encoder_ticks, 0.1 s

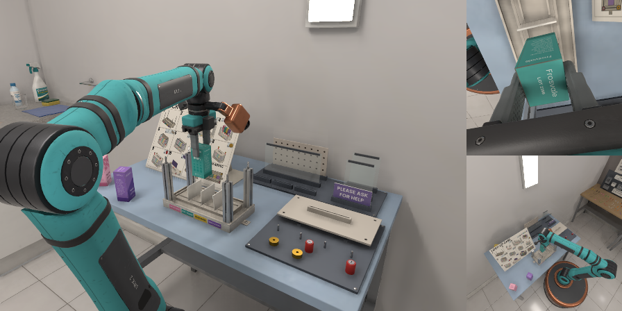R joints -7 -24 114 0 90 106, 411 40 1024, 1 0 -100, 99 -17 1, 43. Base. Camera -402 -427 1377, 85 37 -37, 40 -92 -1
1971,1778,3342,2044,3067,3259,43,0,0,2048

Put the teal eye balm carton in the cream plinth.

1961,1774,3356,2048,3059,3284,33,0,0,2048
